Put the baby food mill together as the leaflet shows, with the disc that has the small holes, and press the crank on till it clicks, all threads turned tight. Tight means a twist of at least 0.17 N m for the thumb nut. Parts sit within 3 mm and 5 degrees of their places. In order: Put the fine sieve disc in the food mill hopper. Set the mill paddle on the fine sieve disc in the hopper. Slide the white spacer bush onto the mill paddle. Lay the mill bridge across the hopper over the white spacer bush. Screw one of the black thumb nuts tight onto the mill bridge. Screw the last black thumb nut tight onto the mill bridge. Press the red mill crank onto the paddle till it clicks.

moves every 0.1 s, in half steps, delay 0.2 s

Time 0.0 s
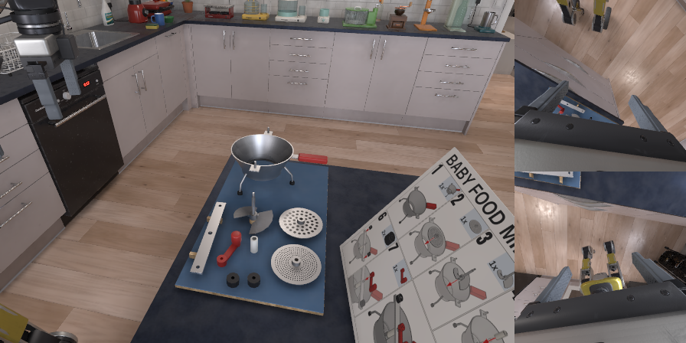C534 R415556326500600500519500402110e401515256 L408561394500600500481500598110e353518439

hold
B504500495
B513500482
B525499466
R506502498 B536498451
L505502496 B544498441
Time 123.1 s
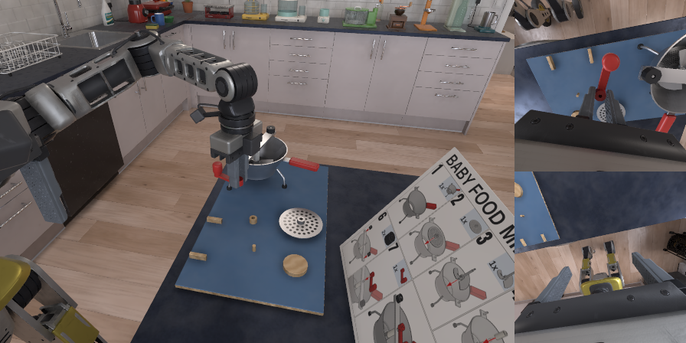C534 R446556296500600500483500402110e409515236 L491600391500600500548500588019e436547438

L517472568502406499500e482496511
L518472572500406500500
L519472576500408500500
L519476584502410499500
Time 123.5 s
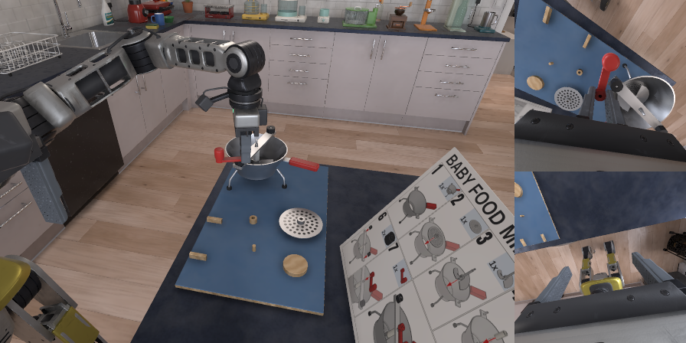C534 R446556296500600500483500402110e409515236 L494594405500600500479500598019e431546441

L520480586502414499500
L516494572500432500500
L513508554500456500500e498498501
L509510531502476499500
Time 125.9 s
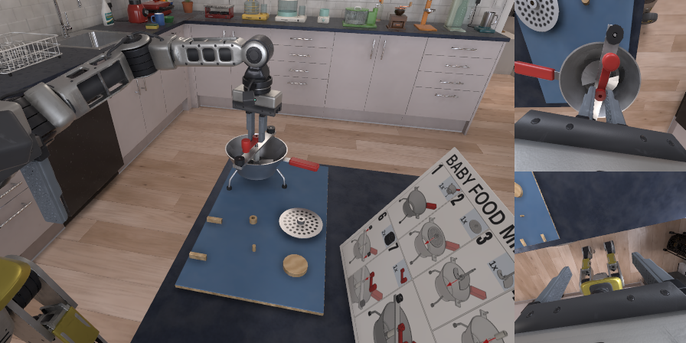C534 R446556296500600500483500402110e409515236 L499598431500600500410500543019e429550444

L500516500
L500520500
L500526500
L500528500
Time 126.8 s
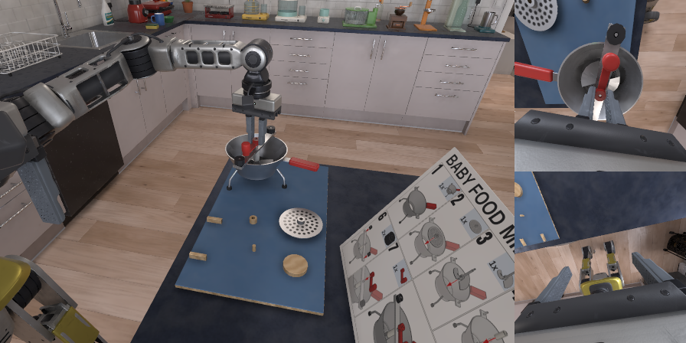C534 R446556296500600500483500402110e409515236 L499600431501600501410500543019e429551444

L500506500
L500500500
L500496500
L500494500
hold
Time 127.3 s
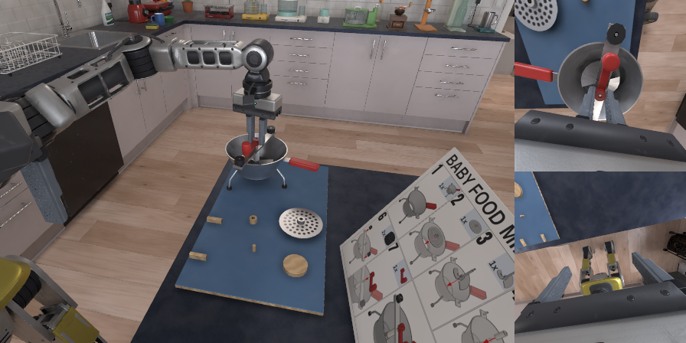C534 R446556296500600500483500402110e409515236 L499600431500600500410500543019e429551444

L500496500
hold
L500496500500500500526
hold
hold
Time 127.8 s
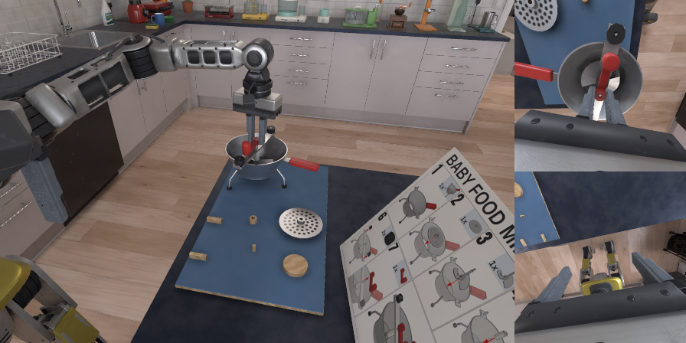C534 R446556296500600500483500402110e409515236 L499600431500600500410500543019e429551444

hold
L500500500
L500488500
L500472500
L500452500
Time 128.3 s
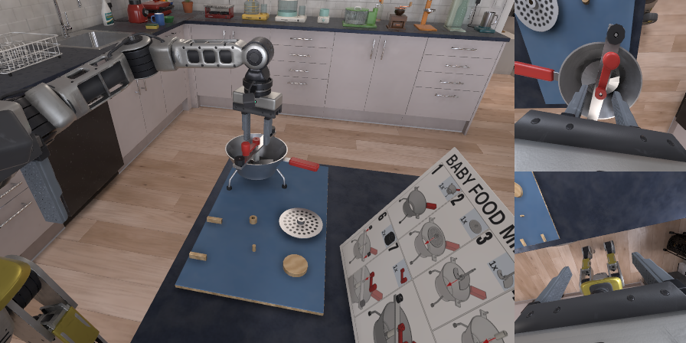C534 R446556296500600500483500402110e409515236 L499599431500600500410500543045e429551444

L500438500
L500430500
L500430500
L499440498
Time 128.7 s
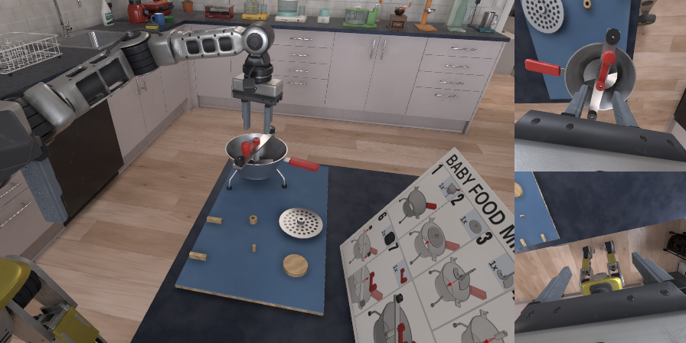C534 R446556296500600500483500402110e409515236 L500589431500600500410500543045e430548443

L499456498
L500476500
hold
hold
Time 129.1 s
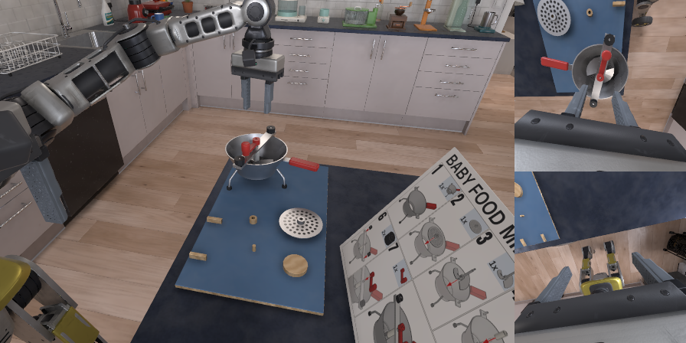C534 R446556296500600500483500402110e409515236 L499576431500600500410500543045e431543440

hold
hold
hold
hold
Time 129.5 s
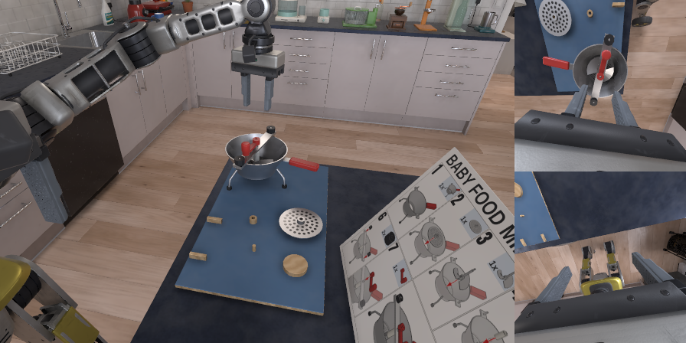C534 R446556296500600500483500402110e409515236 L499575431500600500410500543045e431543440

hold
hold
hold
hold
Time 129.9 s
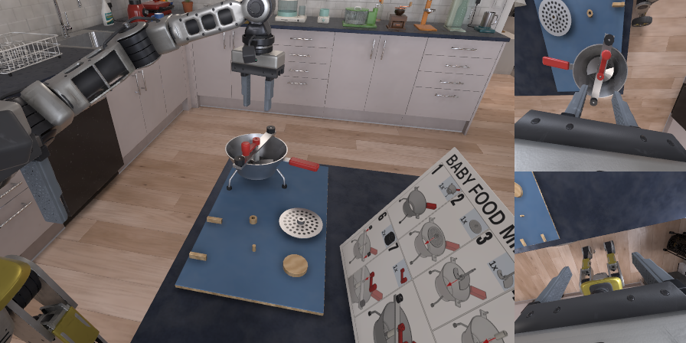C534 R446556296500600500483500402110e409515236 L499576431500600500410500543045e431543440

done
